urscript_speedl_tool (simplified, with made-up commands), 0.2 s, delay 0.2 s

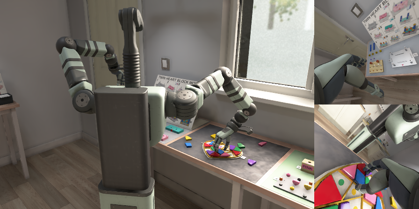R 319 627 1165, -17 98 -6, -90 -18 -39, 40, tips 12 13 105, 20 66 105, 5 66 105, -8 34 52. L -233 354 1493, 0 100 0, -16 0 -99, 81, tips 13 10 103, 18 -89 104, 3 -89 105, -11 -90 102. Base. Camera 661, -1 31 95, 100 2 0

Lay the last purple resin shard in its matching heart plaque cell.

right: speedl(in_tool([-0.003, 0.003, 0.000, 0.00, 0.00, 0.00]), a=5)
right: rq_move(125)
right: set_thumb([0.000, 0.000, 0.000])
right: set_index([0.000, 0.000, 0.000])
right: set_middle([0.000, 0.000, 0.000])
right: set_ring([0.000, 0.000, 0.000])
left: speedl(in_tool([0.000, 0.000, 0.000, 0.00, 0.00, 0.00]), a=5)
left: rq_move(0)
left: set_thumb([0.000, 0.000, 0.000])
left: set_index([0.000, 0.000, 0.000])
left: set_middle([0.000, 0.000, 0.000])
left: set_ring([0.000, 0.000, 0.000])
set_base([0.000, 0.000, 0.00])
